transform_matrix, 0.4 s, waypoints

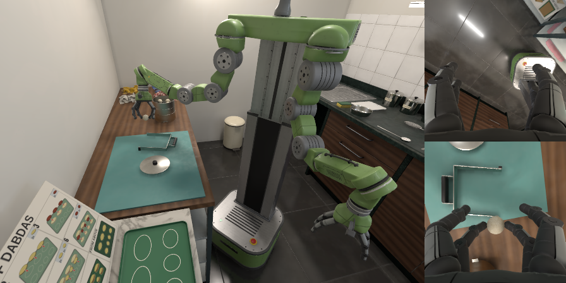R 271 -645 153, 26 22 -94, 66 -75 1, 86, tips 18 -51 146, 18 51 147, -18 25 147, -18 -24 147. L 344 453 83, 0 0 -100, 0 -100 0, 126, tips 18 74 147, 18 -74 147, -18 -74 147, -18 74 147. Base. Camera 927 346 708, -68 -50 -54, -61 79 3
right matrix: 0.704 0.660 0.264 0.271 0.621 -0.752 0.224 -0.645 0.346 0.006 -0.938 0.153; gripper: 0.086; thumb: 0.018 -0.051 0.146; index: 0.018 0.051 0.147; middle: -0.018 0.025 0.147; ring: -0.018 -0.024 0.147
left matrix: 1.000 0.000 -0.002 0.344 0.000 -1.000 0.000 0.453 -0.002 0.000 -1.000 0.083; gripper: 0.126; thumb: 0.018 0.074 0.147; index: 0.018 -0.074 0.147; middle: -0.018 -0.074 0.147; ring: -0.018 0.074 0.147
base: 0.000 0.000 0.000

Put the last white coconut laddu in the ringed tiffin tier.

right matrix: 0.877 0.357 0.321 0.177 0.335 -0.934 0.125 -0.704 0.344 -0.002 -0.939 0.193; thumb: 0.019 -0.052 0.146; middle: -0.018 0.022 0.147; ring: -0.018 -0.021 0.147
left matrix: 1.000 0.000 -0.002 0.344 0.000 -1.000 -0.001 0.453 -0.002 0.001 -1.000 0.083
base: 0.001 0.000 0.000
